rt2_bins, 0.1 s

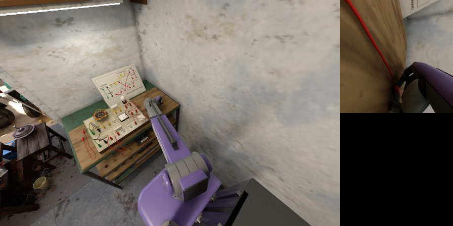R 662 -368 866, -33 -60 -73, 85 -53 6, 0, tips 16 36 104, 18 62 105, 6 36 87, -8 31 78, -18 33 70. Base. Head -42 50. Camera 13 119 1673, 48 -43 -76, -67 -74 0

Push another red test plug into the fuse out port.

0 128 128 128 128 128 128 254 128 128 128 128 127 128 128 128 128 128 128 128 128 128 128 128 128 128 128 128
